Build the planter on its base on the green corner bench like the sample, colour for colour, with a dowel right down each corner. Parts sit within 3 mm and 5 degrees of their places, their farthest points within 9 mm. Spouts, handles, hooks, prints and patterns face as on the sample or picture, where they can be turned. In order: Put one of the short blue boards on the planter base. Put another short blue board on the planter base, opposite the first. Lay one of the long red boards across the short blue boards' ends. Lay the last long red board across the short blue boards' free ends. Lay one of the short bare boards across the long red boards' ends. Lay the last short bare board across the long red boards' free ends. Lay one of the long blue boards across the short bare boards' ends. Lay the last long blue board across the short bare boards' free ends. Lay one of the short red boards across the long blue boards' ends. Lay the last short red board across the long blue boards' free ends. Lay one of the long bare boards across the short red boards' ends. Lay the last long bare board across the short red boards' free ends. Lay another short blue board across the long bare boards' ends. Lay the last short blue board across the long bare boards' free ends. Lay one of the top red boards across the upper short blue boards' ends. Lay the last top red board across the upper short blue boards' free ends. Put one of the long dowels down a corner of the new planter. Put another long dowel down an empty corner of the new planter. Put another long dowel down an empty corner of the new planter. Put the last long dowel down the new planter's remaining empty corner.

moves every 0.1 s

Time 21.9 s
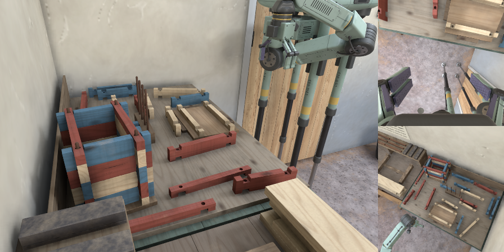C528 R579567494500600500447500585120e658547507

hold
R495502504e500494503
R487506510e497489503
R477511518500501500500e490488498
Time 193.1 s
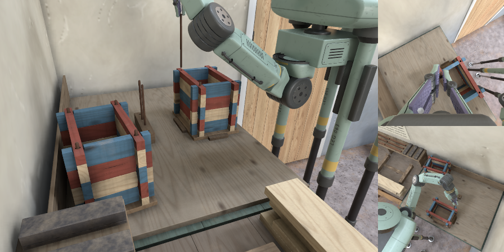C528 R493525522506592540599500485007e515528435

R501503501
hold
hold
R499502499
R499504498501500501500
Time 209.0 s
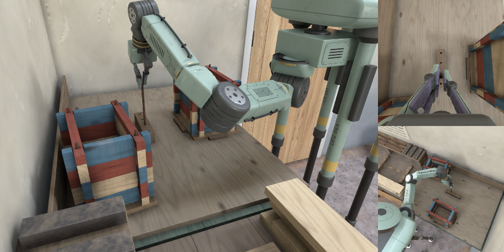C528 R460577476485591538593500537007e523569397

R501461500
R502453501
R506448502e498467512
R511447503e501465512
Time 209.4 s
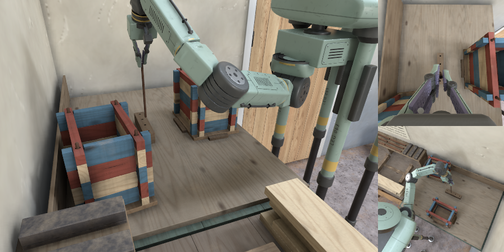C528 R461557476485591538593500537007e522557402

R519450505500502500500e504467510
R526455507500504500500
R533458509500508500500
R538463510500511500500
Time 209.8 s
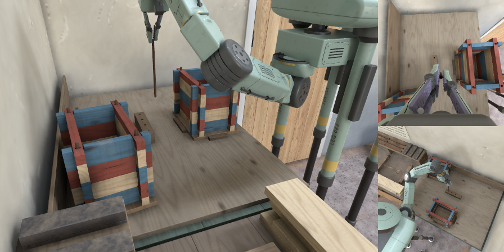C528 R471541479487591538595500532007e523546406

R542467511500512500500
R545472512500512500500e505485504
R548476513500512499500e506486503
R550478513500512499500e506487503
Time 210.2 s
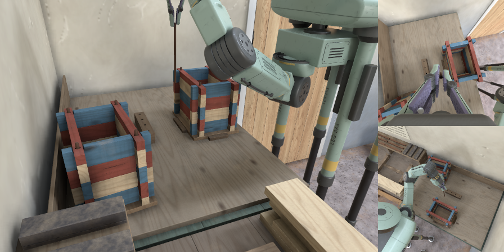C528 R491527484494591540599501513007e525539408

R550481513500512499500e504490504
R550482513500512499500e503490505
R550484513500512499500e503490506
R551485513500513499500e503489506
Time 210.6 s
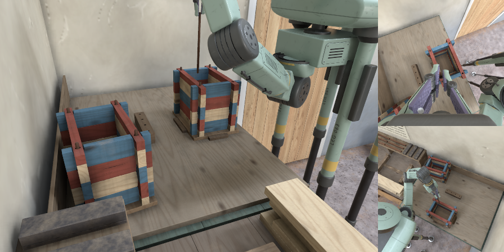C528 R512520490501592540600501497007e527534410

R547490512500511499500
R540494511501509499500
R529502508
R518506505500503499500
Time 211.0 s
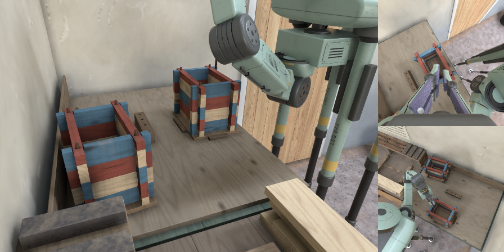C528 R527519493505591540599500487007e528532411

R508506502
hold
hold
R500500500
hold
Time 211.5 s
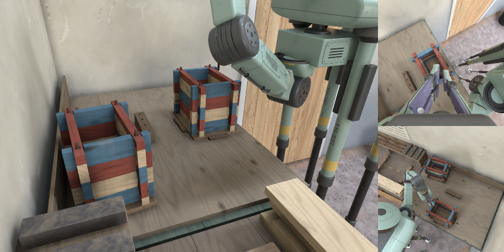C528 R528520494506591540599500486007e527532411

B494506500
B485515500
B478523500
B476526500
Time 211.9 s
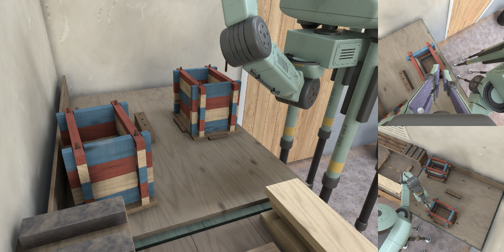C528 R536519490506591540599500485007e534532408

B480521500
hold
hold
hold
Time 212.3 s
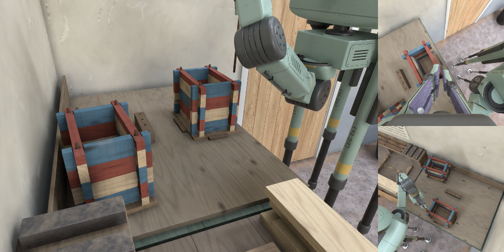C528 R541520488506591540599500486007e541532405

hold
hold
hold
hold
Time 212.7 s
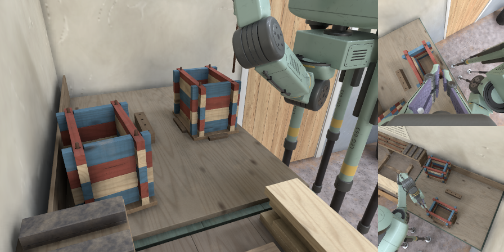C528 R541520488506591540599500486007e540532405

hold
hold
R501507499
R501514499
R500516499
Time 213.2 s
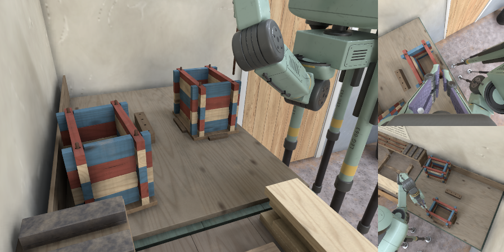C528 R541522488506591540599500486007e540534404

R500513499
hold
hold
R500500500
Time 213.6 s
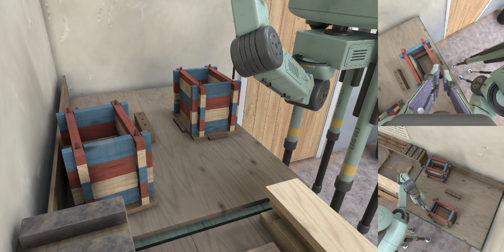C528 R541526488506591540599500486007e539537402

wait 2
R499501499
R499503498
R499507498
R500511500
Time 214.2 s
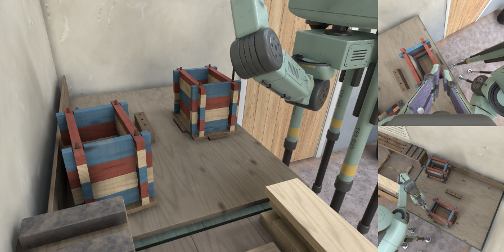C528 R541527487506591540599500486007e539538402

R500518500
R500524500e499515491
R499533500e499521488
R499540500e498526487
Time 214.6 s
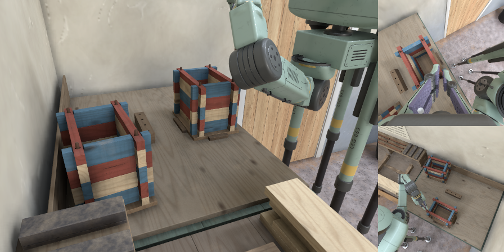C528 R541536487506591540599500486007e539544398

R500546500e497531487
R500549500e498533487
R500552500e499535487
R499550500e500534489
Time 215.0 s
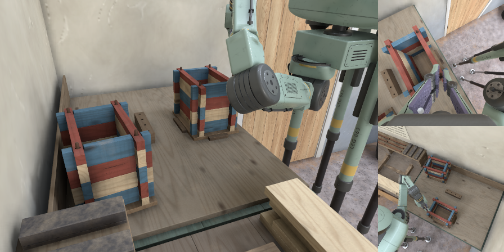C528 R541555487506591540599500486007e538557393

R500547500e501533490
R500541500e503527492
R500533500e502522495
R500524500e501518496
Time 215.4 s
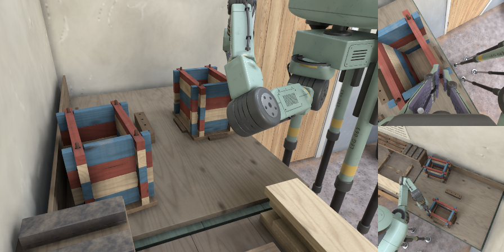C528 R541572487506591540599500485007e539569389

R500515500e501512497
R500509500
hold
R500502500
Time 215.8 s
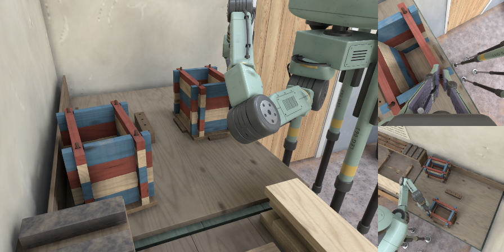C528 R541576487506591540599500486007e539572389

hold
hold
R500501500500500500515
R500499500
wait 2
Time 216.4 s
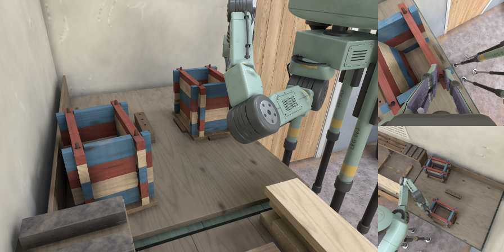C528 R541576487506591540599500486020e539572389

hold
hold
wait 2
R500491500
R500481499500500500540
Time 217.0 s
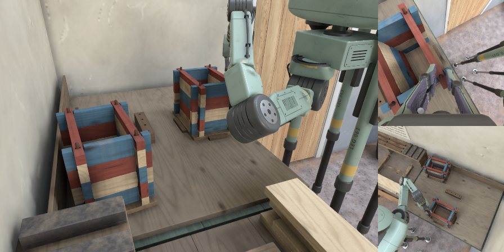C528 R541574487506591540599500486022e539571389

R499470493500500500540
R498463485500500500540
R496462477500500500540e509483496
R495464472500500500540e520479489
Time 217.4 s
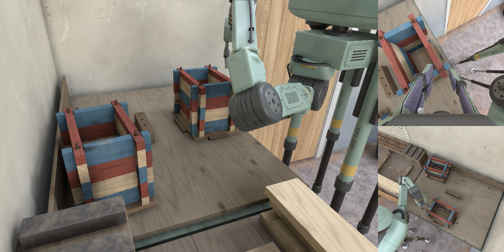C528 R540560481506591540599500486041e540564389

R496471473500500500540e526480485
R496475475500500500540e521484489
R497482481499501500540e514491492
R498487487499501500540e511491495
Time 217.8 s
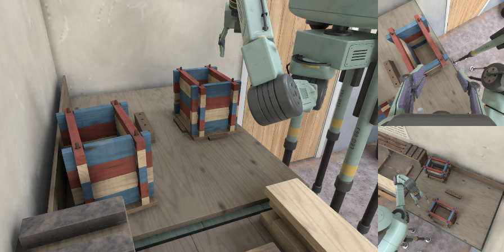C528 R539550472506591540599500485077e549558384

R499494493500500500540e508494497
R500498498500500500535
hold
hold
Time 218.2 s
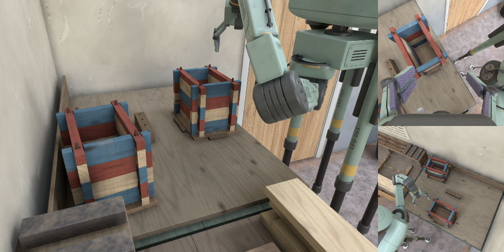C528 R539548470506591540599500485112e551556384

hold
hold
hold
hold
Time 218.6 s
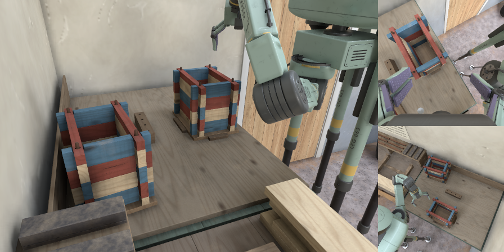C528 R539548470506591540599500485120e551556384

hold
hold
hold
hold
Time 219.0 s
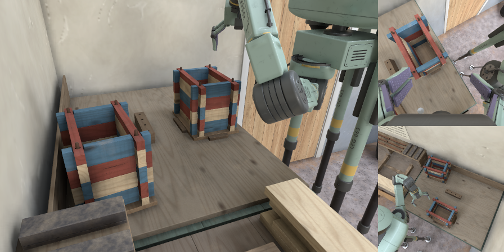C528 R539548470506591540599500485120e551556384

hold
hold
hold
hold
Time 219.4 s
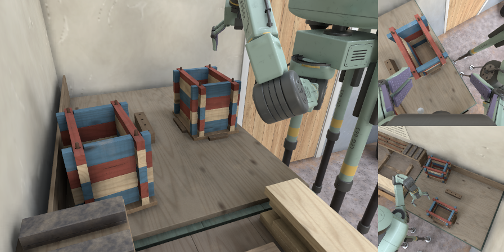C528 R539548470506591540599500485120e551556384

done
